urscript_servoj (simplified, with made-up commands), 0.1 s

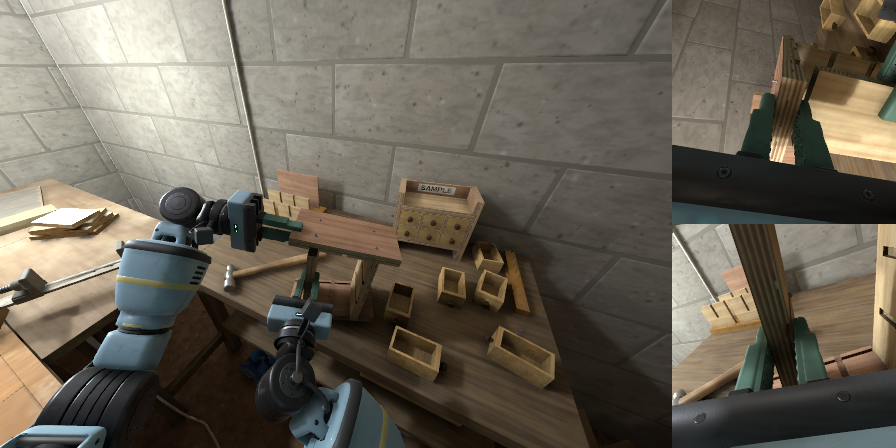R joints 46 -7 -54 101 -67 -71 -110, 545 26 952, 99 -15 0, -15 -98 -15, 18. L joints 76 10 -13 80 98 -92 37, 561 46 1068, -14 -97 -20, 2 19 -98, 18. Torso joints 407. Base. Head -4 35. Camera 201 -7 1331, 82 -6 -57, -7 -100 0
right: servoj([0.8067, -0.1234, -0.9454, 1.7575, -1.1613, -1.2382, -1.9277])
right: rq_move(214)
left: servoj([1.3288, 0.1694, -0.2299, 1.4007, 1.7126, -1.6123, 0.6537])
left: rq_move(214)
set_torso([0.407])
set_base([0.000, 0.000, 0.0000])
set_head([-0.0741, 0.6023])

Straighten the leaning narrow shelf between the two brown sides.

right: servoj([0.8143, -0.1217, -0.9555, 1.7482, -1.1616, -1.2462, -1.9343])
right: rq_move(255)
left: servoj([1.3270, 0.1688, -0.2281, 1.4012, 1.7150, -1.6114, 0.6524])
left: rq_move(255)
set_base([0.000, 0.000, -0.0001])
set_head([-0.0712, 0.6023])
